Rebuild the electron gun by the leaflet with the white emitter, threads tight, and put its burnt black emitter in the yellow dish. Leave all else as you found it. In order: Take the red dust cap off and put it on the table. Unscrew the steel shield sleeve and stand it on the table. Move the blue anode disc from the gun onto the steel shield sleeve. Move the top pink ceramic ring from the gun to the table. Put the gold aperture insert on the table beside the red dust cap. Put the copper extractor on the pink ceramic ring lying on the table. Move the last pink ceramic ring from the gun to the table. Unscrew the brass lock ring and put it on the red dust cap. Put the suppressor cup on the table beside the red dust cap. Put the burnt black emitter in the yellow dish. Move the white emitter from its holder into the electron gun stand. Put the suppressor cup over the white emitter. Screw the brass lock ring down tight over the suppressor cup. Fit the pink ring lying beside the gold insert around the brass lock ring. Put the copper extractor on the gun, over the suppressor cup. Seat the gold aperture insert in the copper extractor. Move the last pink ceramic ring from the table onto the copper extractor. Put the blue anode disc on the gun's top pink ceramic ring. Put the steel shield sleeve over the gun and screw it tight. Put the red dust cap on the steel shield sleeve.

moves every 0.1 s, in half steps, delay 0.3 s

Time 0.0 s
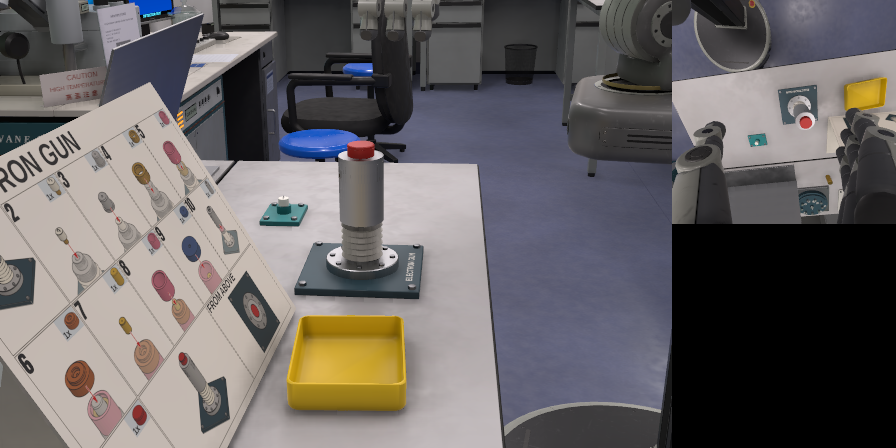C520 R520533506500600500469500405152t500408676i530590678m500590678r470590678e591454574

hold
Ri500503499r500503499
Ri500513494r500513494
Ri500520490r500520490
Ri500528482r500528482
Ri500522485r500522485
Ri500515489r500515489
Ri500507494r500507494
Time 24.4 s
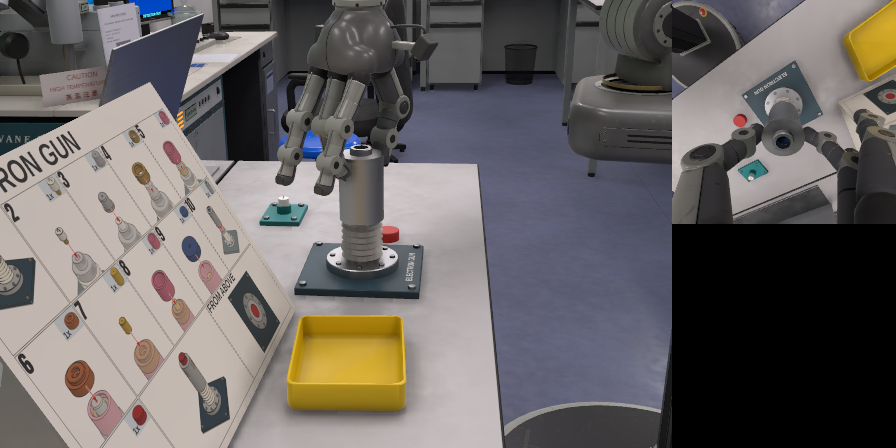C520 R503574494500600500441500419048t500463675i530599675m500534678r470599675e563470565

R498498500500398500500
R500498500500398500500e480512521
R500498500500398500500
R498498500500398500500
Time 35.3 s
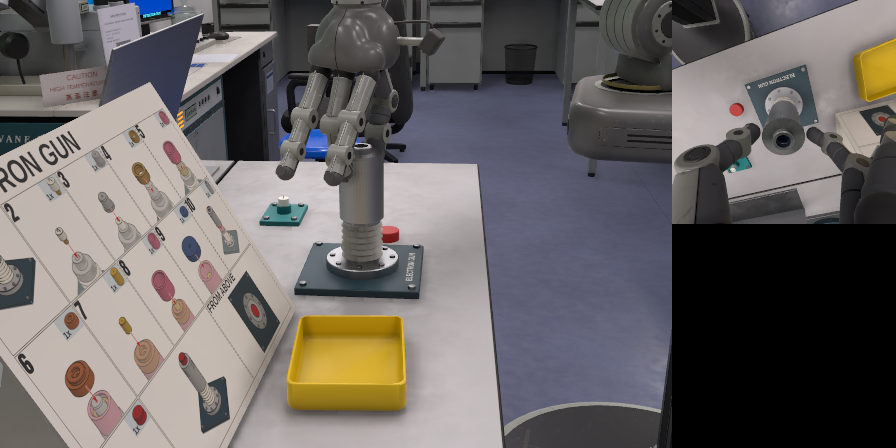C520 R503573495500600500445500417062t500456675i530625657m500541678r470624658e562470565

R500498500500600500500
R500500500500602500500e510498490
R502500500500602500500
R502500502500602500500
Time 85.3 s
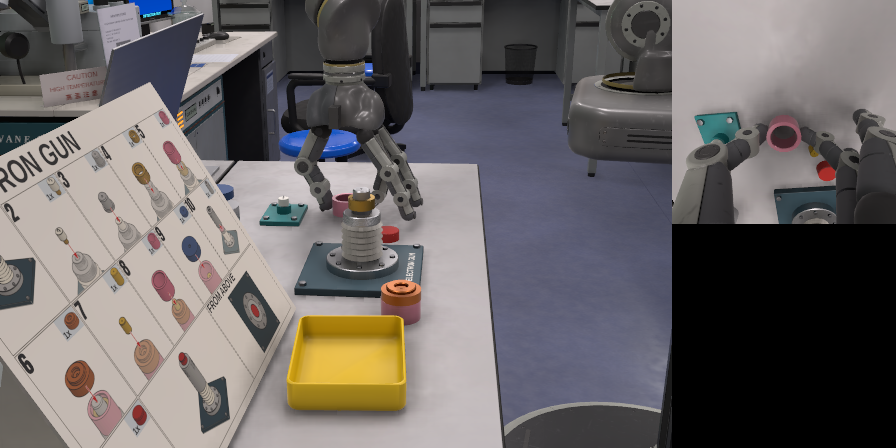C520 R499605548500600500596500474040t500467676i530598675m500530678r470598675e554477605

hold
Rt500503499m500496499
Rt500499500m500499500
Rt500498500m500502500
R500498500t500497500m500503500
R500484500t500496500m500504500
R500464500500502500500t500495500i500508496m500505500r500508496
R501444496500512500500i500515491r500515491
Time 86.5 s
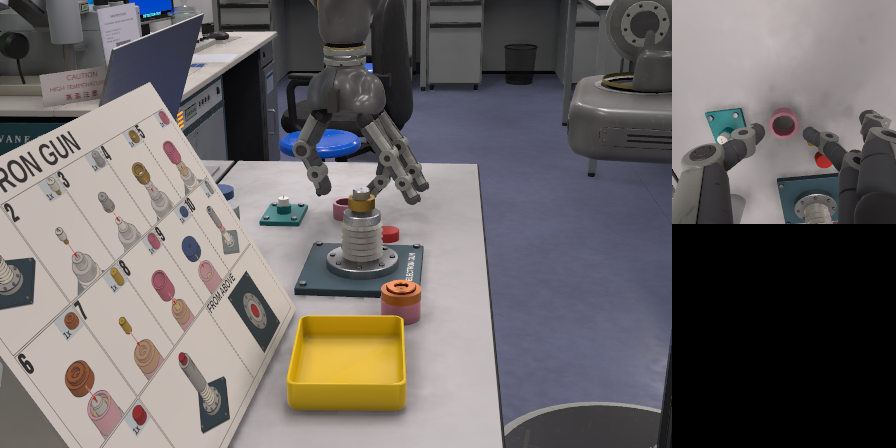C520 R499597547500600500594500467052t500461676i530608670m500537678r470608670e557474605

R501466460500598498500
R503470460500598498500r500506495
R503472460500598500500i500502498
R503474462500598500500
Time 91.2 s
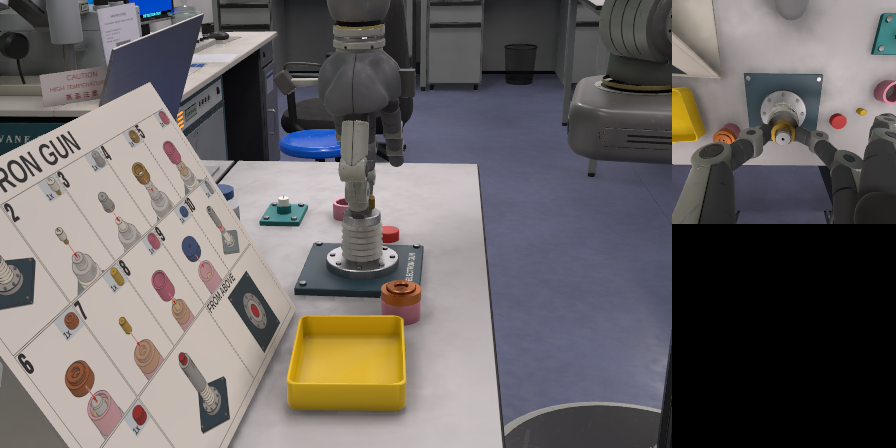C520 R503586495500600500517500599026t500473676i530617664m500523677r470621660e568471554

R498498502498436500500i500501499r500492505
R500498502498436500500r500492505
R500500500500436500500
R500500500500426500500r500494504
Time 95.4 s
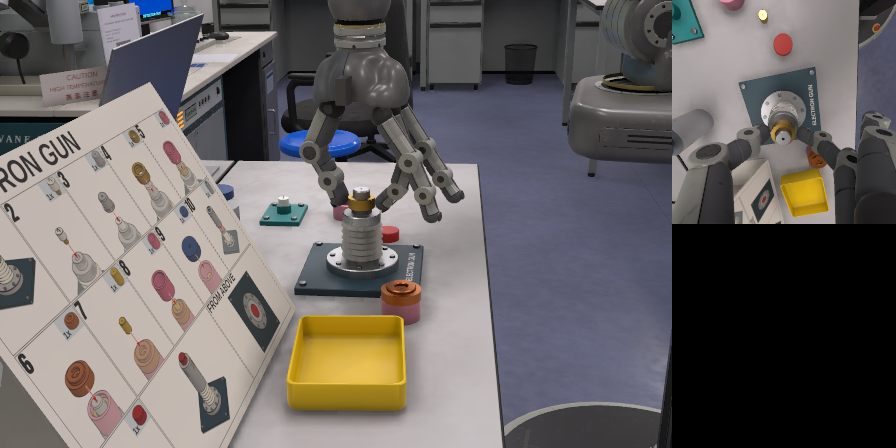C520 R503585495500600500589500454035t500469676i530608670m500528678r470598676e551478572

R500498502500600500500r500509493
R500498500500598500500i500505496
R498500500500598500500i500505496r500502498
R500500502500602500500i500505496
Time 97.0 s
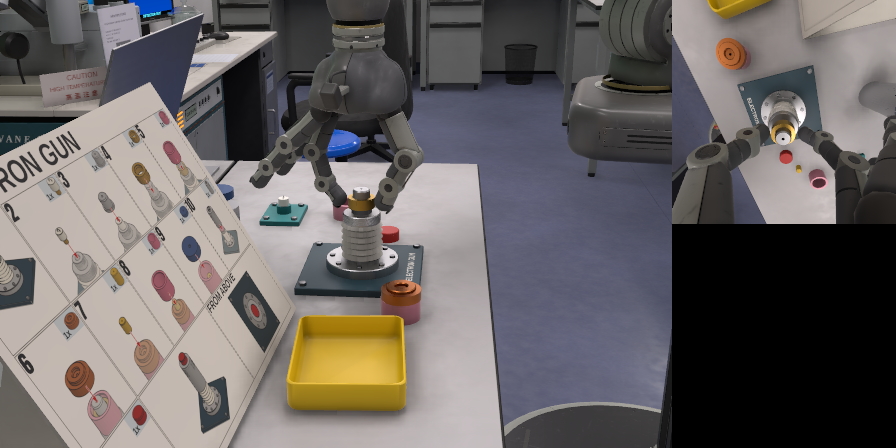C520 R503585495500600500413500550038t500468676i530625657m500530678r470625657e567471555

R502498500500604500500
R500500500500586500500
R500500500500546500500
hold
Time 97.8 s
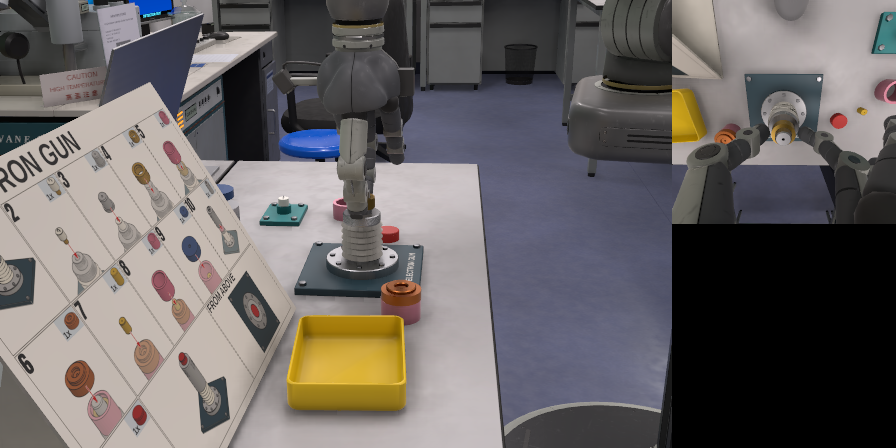C520 R503585495500600500518500598038t500468676i530625657m500530678r470625657e572470549

Rt500504500m500495500
Rt500499500m500495500
Rt500501500m500498500
Rt500506498i500497503m500491497r500497503
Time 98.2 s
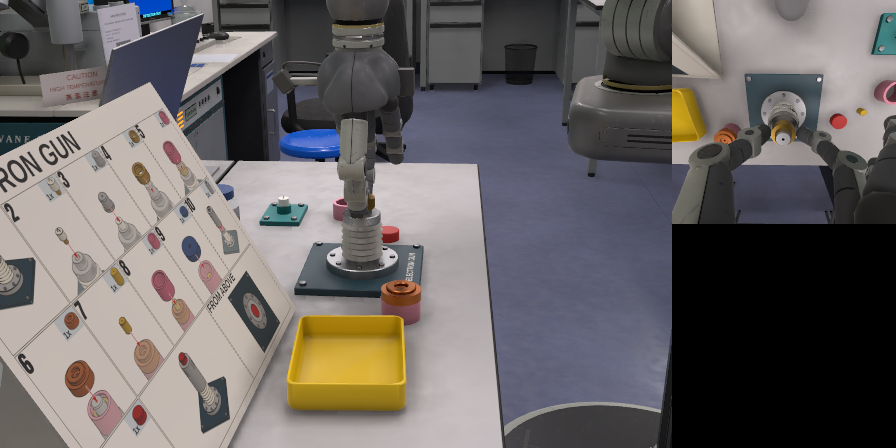C520 R503585495500600500517500599032t500471676i530625657m500526678r470625657e572470549

Rt500512496i500494505m500483493r500493506
R500500500500496500500t500515495i500493506m500479492r500493506
R500500500500464500500i500492506r500492506
R500498500500422500500t500514496i500492506r500492506
R500498500500400500500i500492506r500492506
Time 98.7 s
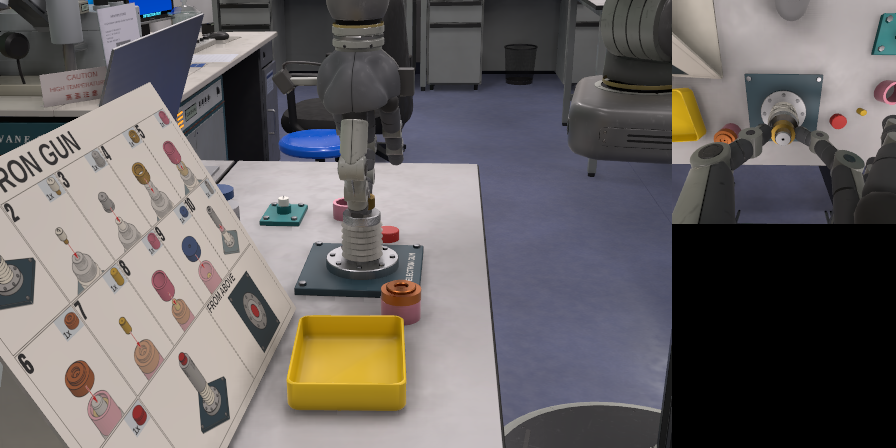C520 R503585495500600500517500599028t500472675i530622659m500523678r470622659e572470549

R500498500500394500500i500492505r500492505
R500498502500394500500i500492505r500492505
R500500502500396500500i500492505r500492505
R500500500500396500500i500492505r500492505
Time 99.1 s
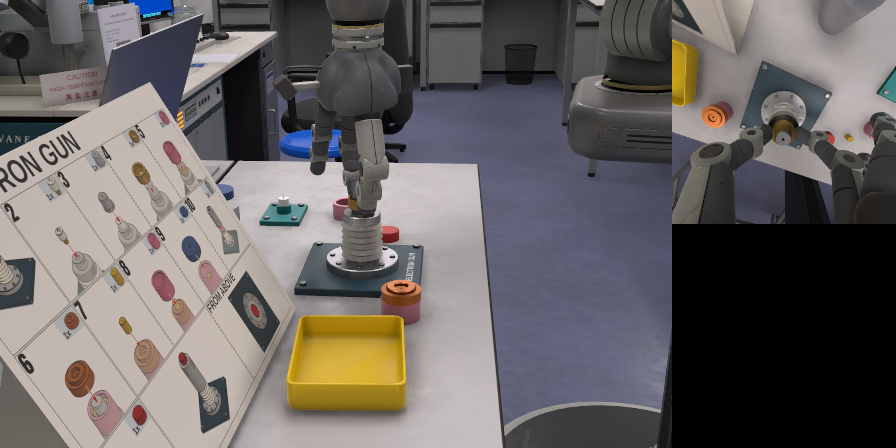C520 R503585495500600500467500595026t500473675i530613666m500523677r470613667e569470551

R500498500500396500500i500492504m500479492r500493504
R500498502498396500500i500492504r500496502
R500500502498396500500e477508526
R500500500500394500500i500496502r500498501
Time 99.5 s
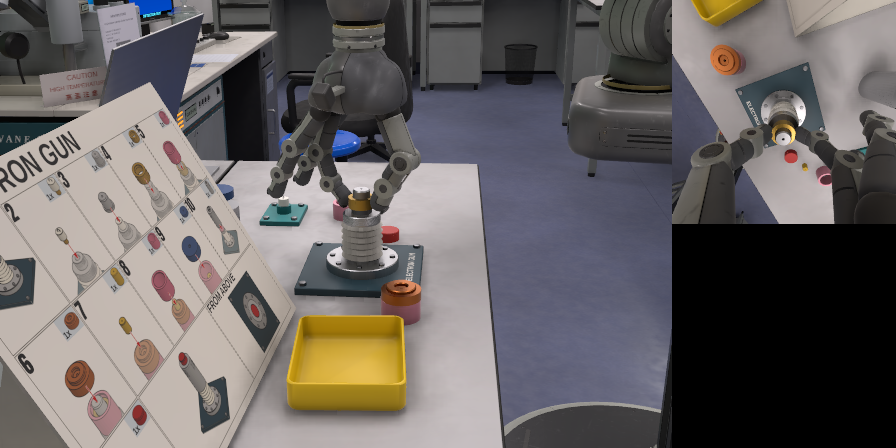C520 R503585495500600500409500541026t500473675i530604672m500523677r470603673e566471555

R500498500500394500500
R500498500500396500500
R500500500500396500500
R500500500502396500500
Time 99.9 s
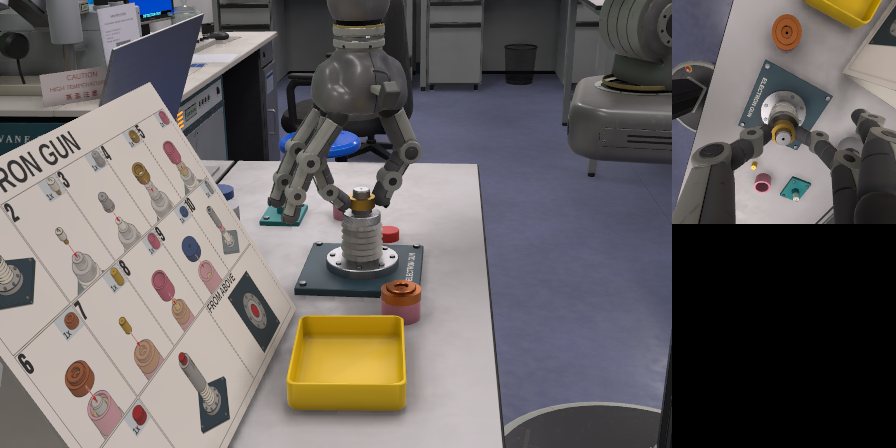C520 R503585494500600500408500461026t500473675i530596676m500523677r470599675e562472561

R500498500502398500500
R500498500500400500500
R500500500500400498500
R500500500500400500500
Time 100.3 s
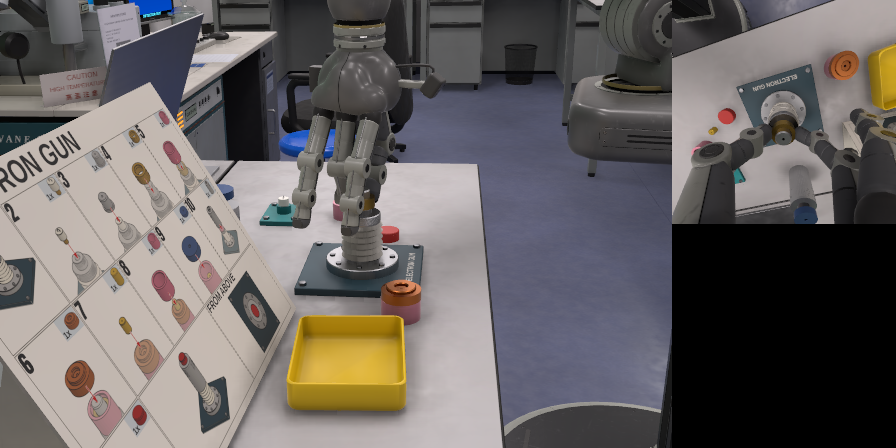C520 R503585494500600500464500407026t500473675i530595676m500523677r470598675e558474565

R500498500500400500500
R500498502500400500500
R500500502500400500500
R500500500500400500500e480514521
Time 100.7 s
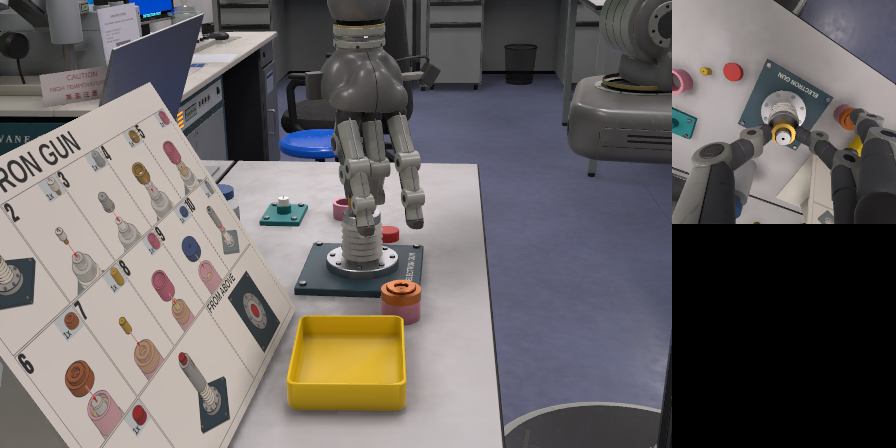C520 R503585494500600500540500408026t500473675i530595676m500523677r470598675e555476569

R500500500500400500500
R500500500500400500500e473524526
R500500500500410500500e461538538
R500500502500448500500e471530527
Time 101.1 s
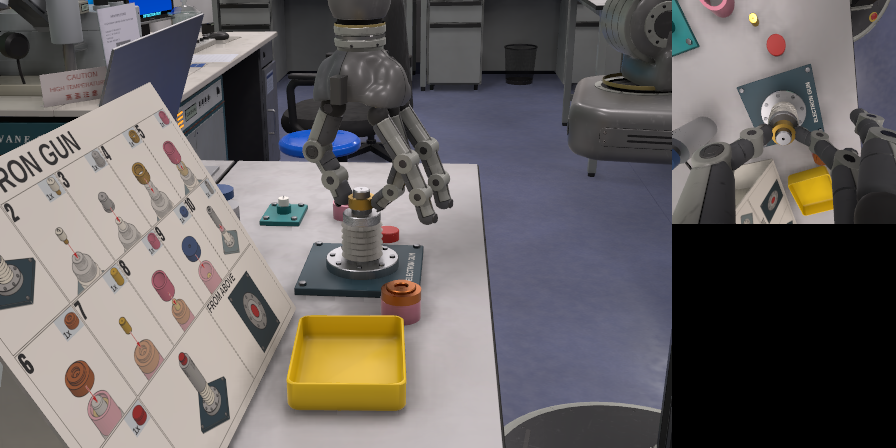C520 R503585495500600500593500463026t500473675i530595676m500523677r470598675e551479573

hold
hold
R500500500
Rt500509497m500485495
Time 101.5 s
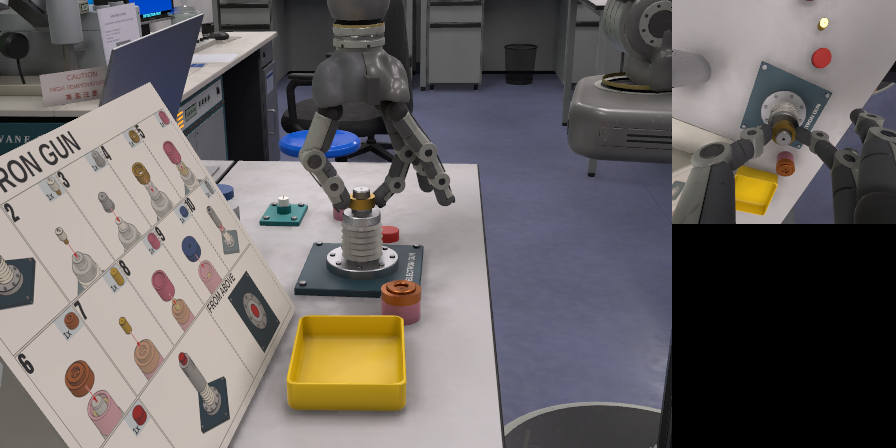C520 R503585495500600500597500524026t500473675i530595676m500523677r470598675e544485579

Rt500503499m500496499
R500498500t500499500m500501500
Rt500498500m500502500
R500500500500510500500t500496500m500503500
R502500500500546500500e529470473
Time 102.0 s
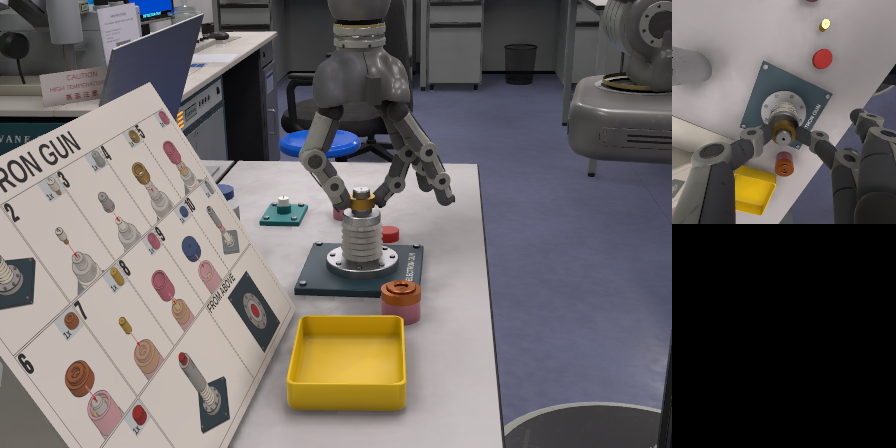C520 R503585495500600500597500524028t500473675i530595676m500524678r470598675e544485579

R500500500500582500500t500497500m500502500e541460461
R501496496500598500500t500499500i500512494m500502500r500511494
R500500500500600500500t500499500i500517491m500502500r500516491
R500500502500600500500i500517490m500502500r500516490
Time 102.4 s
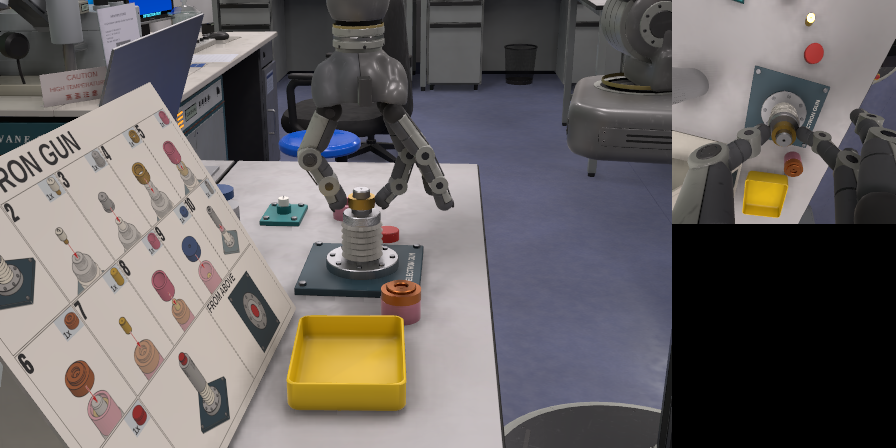C520 R503585495500600500600500499034t500469676i530595676m500527678r470598676e547482576

R500498500500600500500i500516489r500512492
R500500500500600500500i500513490r500509493
R500500500500600500500i500510492r500508493
R500498502500600500500i500506495r500505496
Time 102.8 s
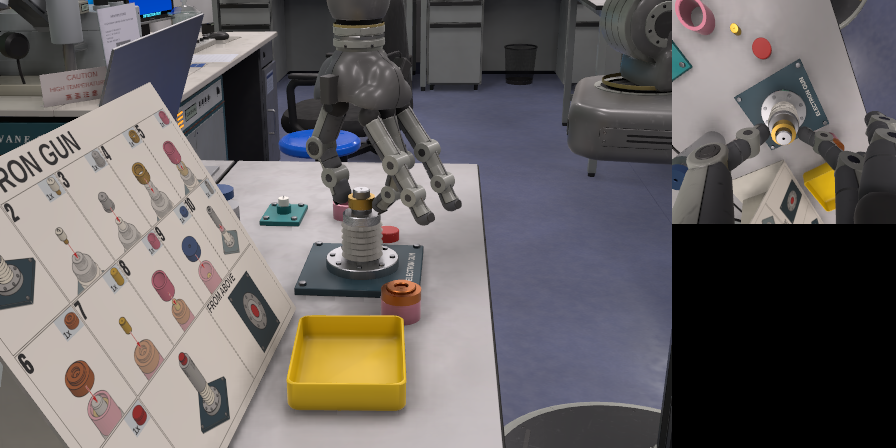C520 R503585494500600500571500429038t500468676i530611667m500529678r470613667e552477571

R500498502500600500500r500505496
R498500500500598500500r500505496
R498500500500600500500r500504496
R500500500500604500500
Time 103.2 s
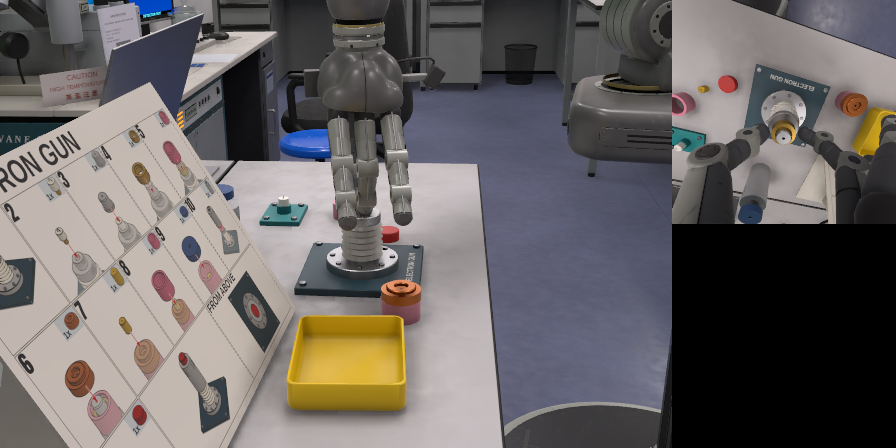C520 R503585494500600500501500400038t500468676i530623658m500530678r470620662e556475567

R502500502500604500500r500503498e515492486
R500500502500604500500r500503497
R500500502500604500500
R500498500500604500500
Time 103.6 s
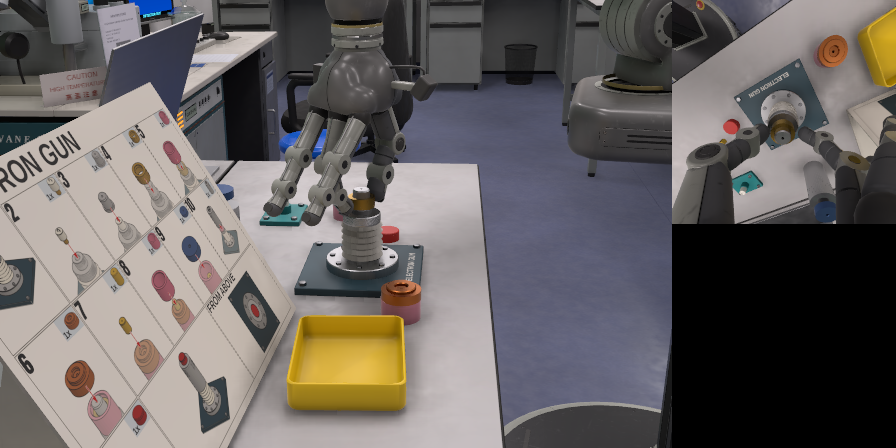C520 R503585494500600500429500430038t500468676i530624657m500530678r470621660e560473562

R502498500500604500500
R500500500500604500500
R502500502500604500500
R502500500500604502500
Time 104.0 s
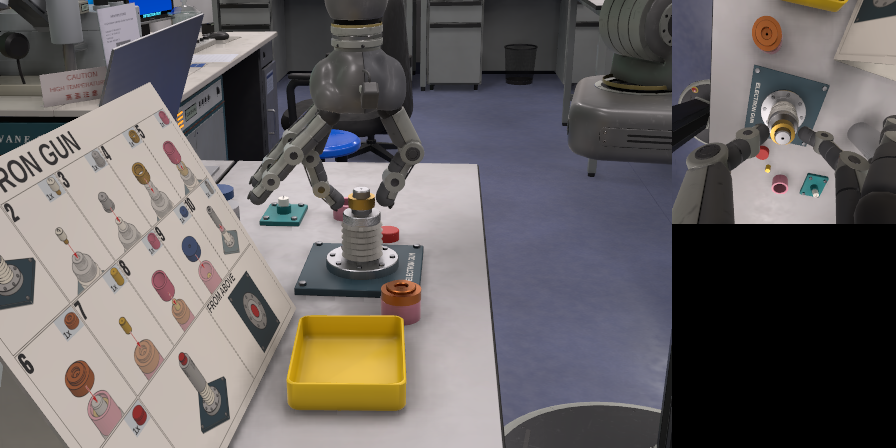C520 R503585495500600500400500503038t500468676i530624657m500530678r470624657e563472559

R502500500500604502500
R500500500500604500500
R500500500500604500500
R502498500500604500500
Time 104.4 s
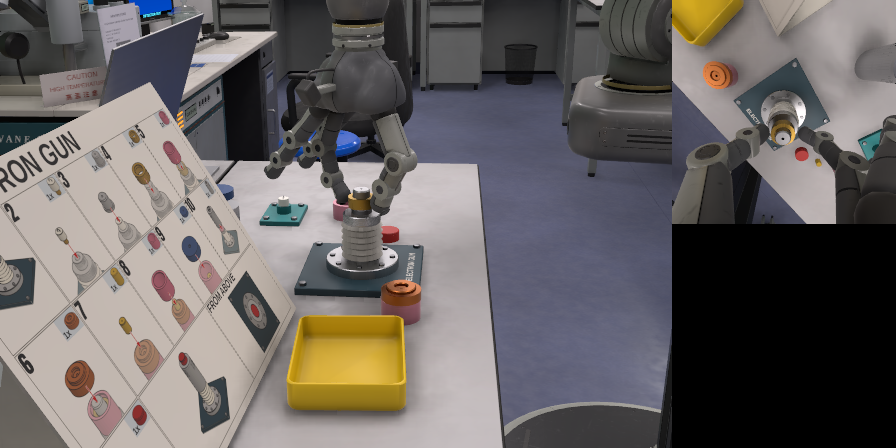C520 R503585495500600500434500575038t500468676i530624657m500530678r470624657e567470554

R502498500500584500500
R500500502500540500500
hold
R500500502502500500500
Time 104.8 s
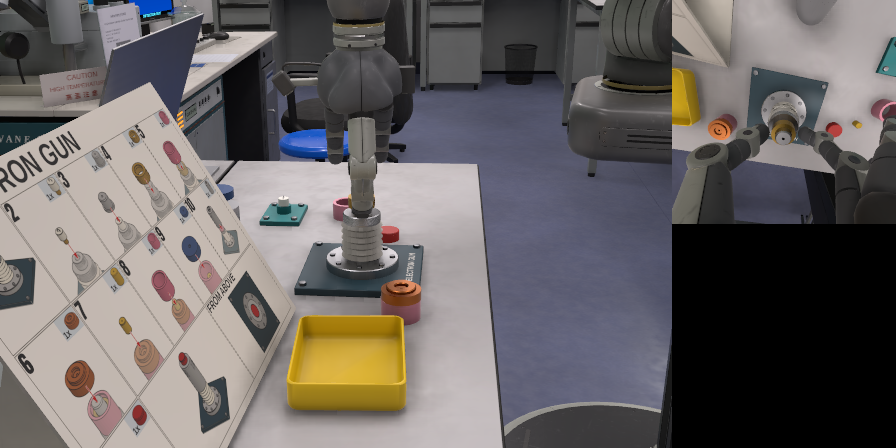C520 R503585495500600499507501600038t500468676i530624657m500530678r470624657e571470550

hold
hold
Rt500504500m500495500
hold
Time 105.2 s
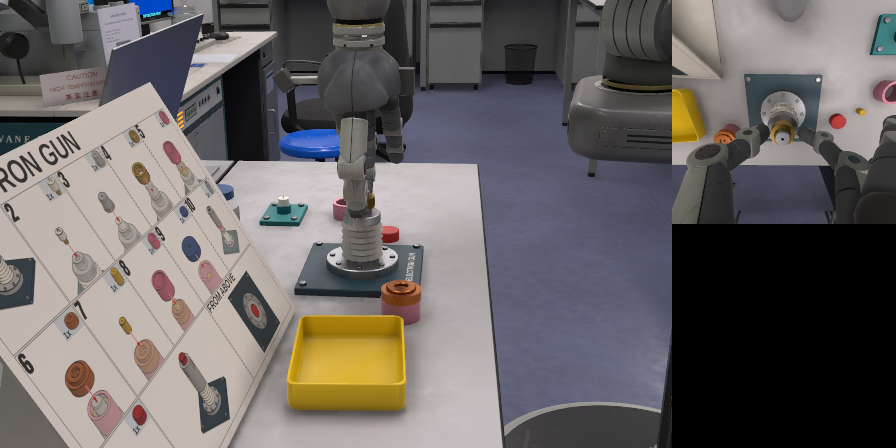C520 R503585495500600500517500598038t500468676i530624657m500530678r470624657e572470548

Rt500504500m500495500
Rt500499500m500495500
Rt500499500m500495500
Rt500502500m500498500
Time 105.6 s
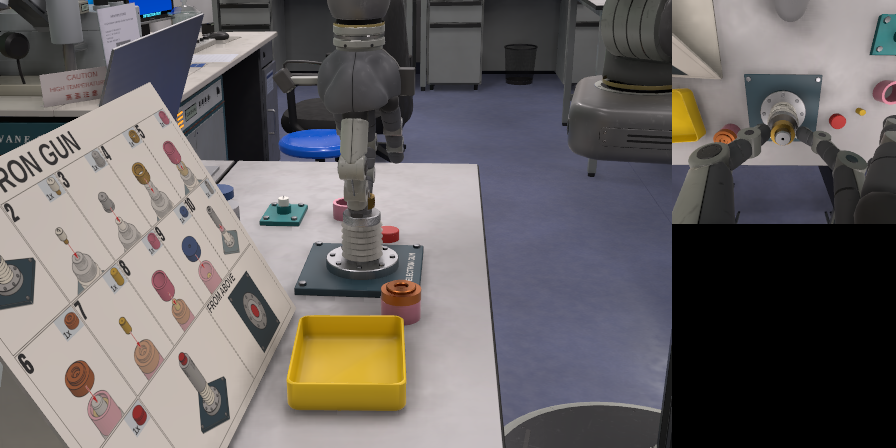C520 R503585495500600500517500599032t500471676i530624657m500526678r470624657e572470548

Rt500508498i500497503m500490496r500496503
Rt500513496i500493506m500482493r500493506
R500500500500480500500t500515495i500493506m500479491r500492506e490500510
R500500500500436500500i500492506m500479492r500492506
R498498500500404500500t500514496i500492506r500492506
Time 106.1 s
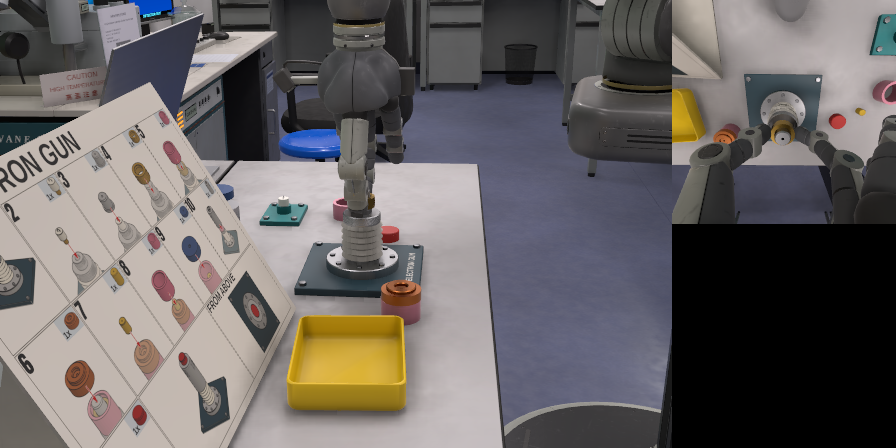C520 R503585495500600500517500599028t500471676i530623658m500523678r470622659e572470548

R500498500500396500500i500492506r500492505
R500498500498396500500i500492505r500492505
R500498500500396498500i500492505r500492505
R500498500500396500500r500492505
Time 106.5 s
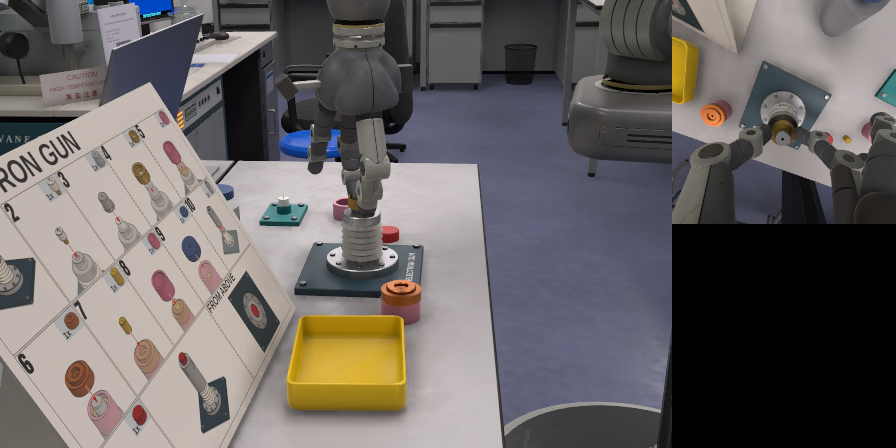C520 R503585495500600500465499594026t500472675i530613666m500522677r470613666e570470551

R500500500500394500500i500493504r500492504
R500498500500394500500r500492504
R500500500500396498500r500493504
R500500500500396498500i500497502r500495503
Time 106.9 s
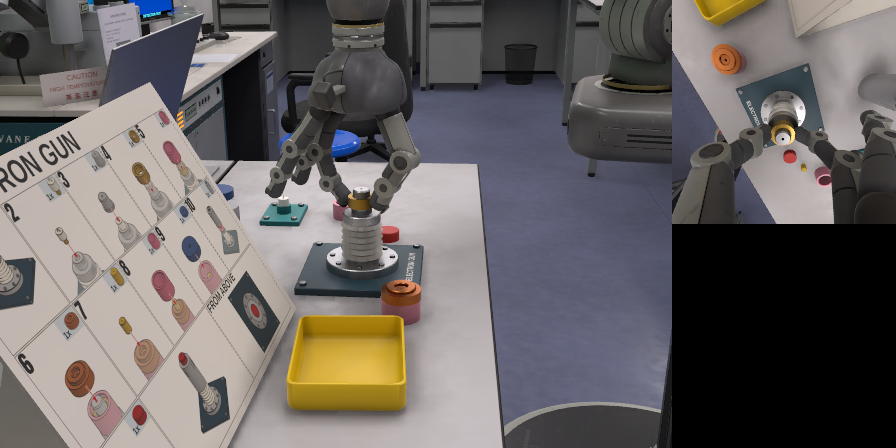C520 R503585495499600500408500539026t500473675i530605672m500522677r470603672e566471556

R500498502500396500500
R500498500500396500500
R500500500500396500500i500500499
R500500502500396500500
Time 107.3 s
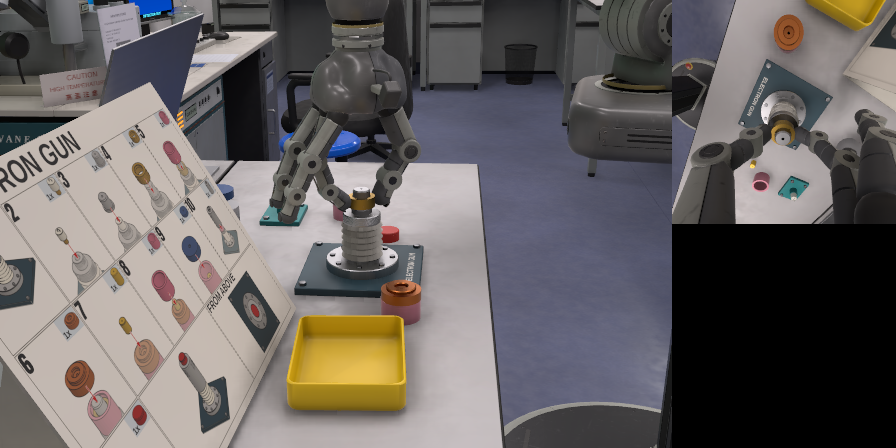C520 R503585494500600500408500460026t500473675i530600675m500522678r470596676e562472560

R500498502500396500500
R500500502500398500500i500496501
R500500502500400500500
R500498502500400500500e478514521
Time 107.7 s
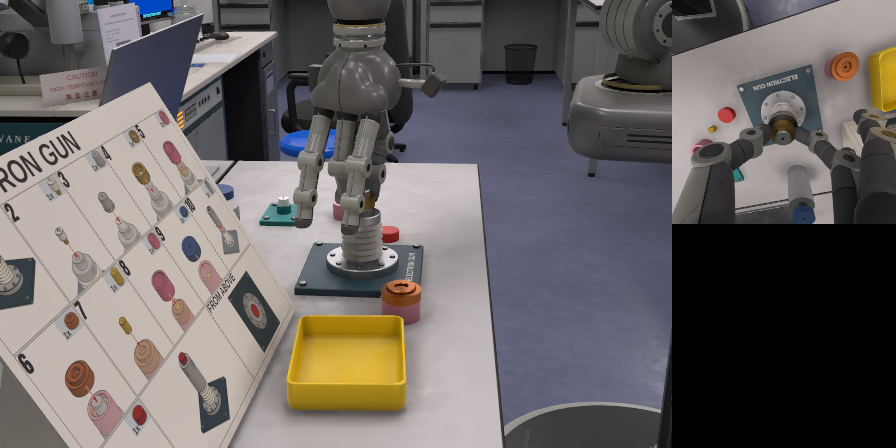C520 R503585494500600500466500406026t500473675i530599674m500523678r470595676e559473564

R500498502500400500500
R500500502500402500500
R500500502502402500500
R500500500502400500500
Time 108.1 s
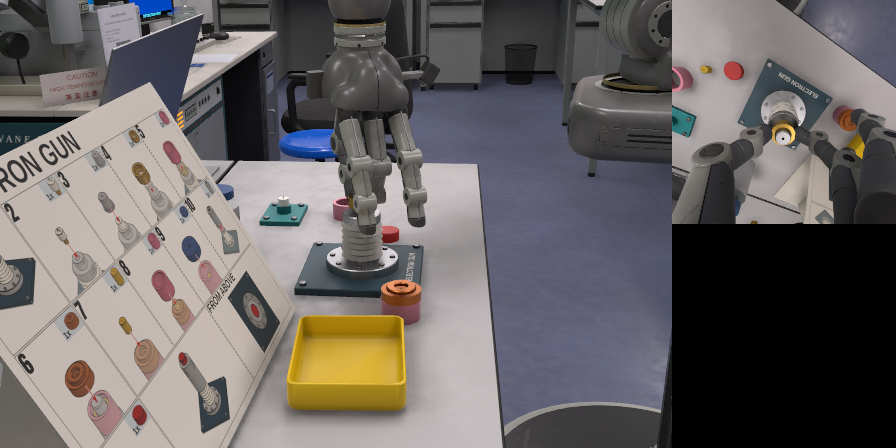C520 R503585494500600499542500409026t500473675i530595676m500523678r470595676e555475569

R500500500500400500500
R500500502500400500500e480518521
R500500502500400500500e461536538
R500500500500430500500e461538536
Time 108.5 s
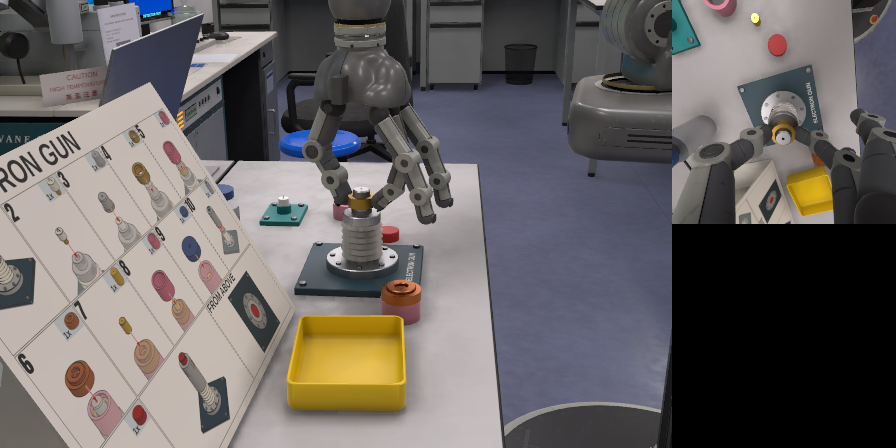C520 R503585495500600500594500465026t500473675i530595676m500523678r470595676e551478572

R498500500500474500500
hold
R500500500
Rt500512496m500481493
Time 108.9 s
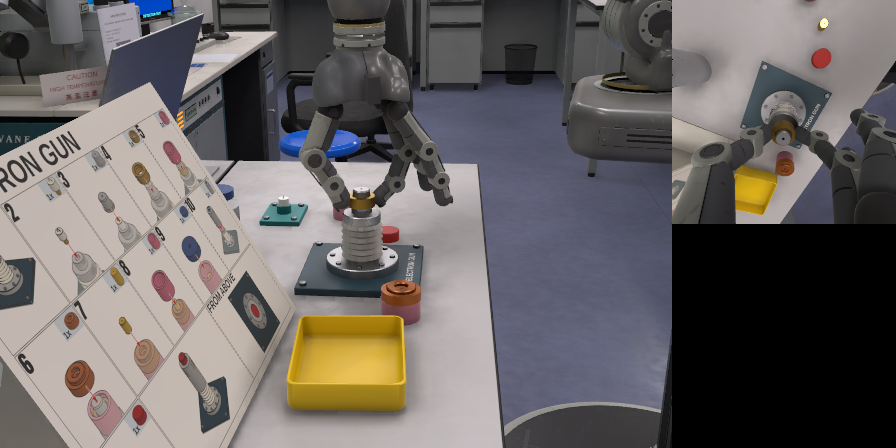C520 R503585495500600500597500524026t500473675i530595676m500523678r470595676e545484579

Rt500505498m500491497
Rt500499500m500501500
Rt500498500m500502500
Rt500497500m500502500
R500500500500530500500t500496500m500503500e520480481
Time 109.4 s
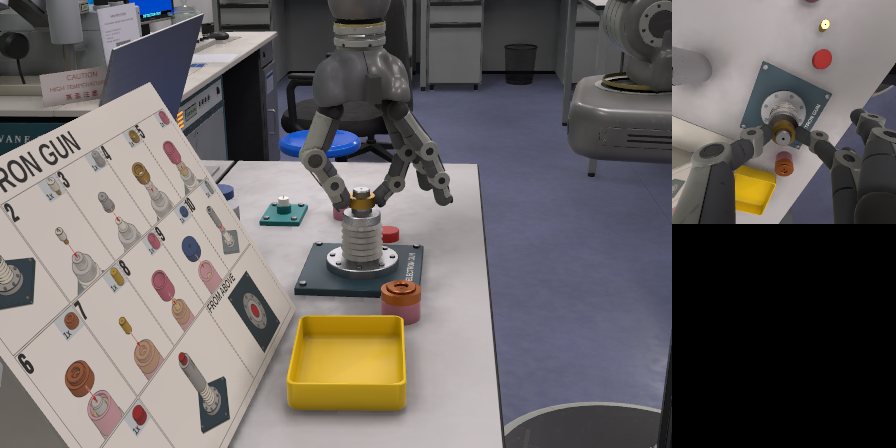C520 R503585495500600500597500524028t500472675i530595676m500524678r470595676e544485579

R500500500500572500500i500502499m500504500r500502499e539462464
R502498498500594500500t500499500m500503500
R500498498500600500500i500508496m500502500r500508496
R498500502500600500500i500515492r500516491
R500500500500600500500t500499500i500521487m500501500r500519488
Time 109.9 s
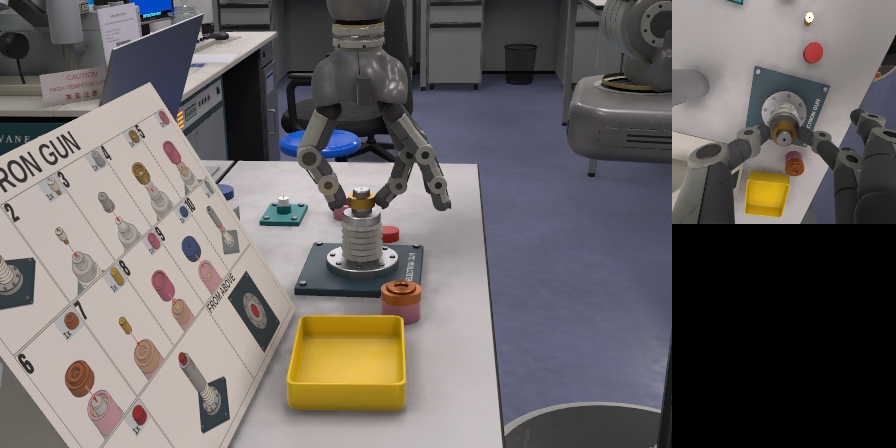C520 R503585495500600500600500497035t500469676i530595676m500528678r470595676e548481575

R502500498500600500500i500518489r500518488
R500500500500600500500i500514490r500513490
R498500500500600500500i500508494r500509493
R500500500500600500500
